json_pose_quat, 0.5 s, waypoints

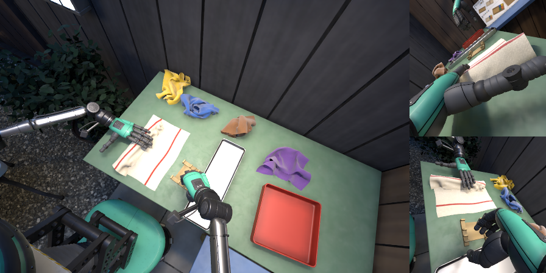R 397 -291 880, -13 12 -98, 70 71 -1, 42, tips 15 18 125, 21 75 126, 4 75 125, -13 76 121, -28 77 109. L 494 49 740, 2 -35 -94, -3 94 -35, 96, tips 122 -3 33, 27 -143 97, 4 -154 102, -17 -145 97, -39 -126 81. Base. Camera 307 -366 1560, 41 15 -90, 45 -89 5
{"right": {"position": [0.397, -0.291, 0.880], "rotation": [0.085, -0.378, -0.921, -0.031], "gripper": 0.042, "thumb": [0.015, 0.018, 0.125], "index": [0.021, 0.075, 0.126], "middle": [0.004, 0.075, 0.125], "ring": [-0.013, 0.076, 0.121], "little": [-0.028, 0.077, 0.109]}, "left": {"position": [0.494, 0.049, 0.740], "rotation": [0.005, -0.018, 0.984, -0.179], "gripper": 0.096, "thumb": [0.122, -0.003, 0.033], "index": [0.027, -0.143, 0.097], "middle": [0.004, -0.154, 0.102], "ring": [-0.017, -0.145, 0.097], "little": [-0.039, -0.126, 0.081]}, "base": [0.000, 0.000, 0.000]}

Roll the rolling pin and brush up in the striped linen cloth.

{"right": {"position": [0.396, -0.291, 0.880], "rotation": [0.085, -0.378, -0.921, -0.032], "index": [0.021, 0.076, 0.125], "ring": [-0.013, 0.075, 0.121], "little": [-0.028, 0.078, 0.109]}, "left": {"position": [0.494, 0.034, 0.736], "rotation": [0.001, -0.020, 0.984, -0.175], "little": [-0.040, -0.122, 0.086]}, "base": [0.000, -0.001, -0.002]}
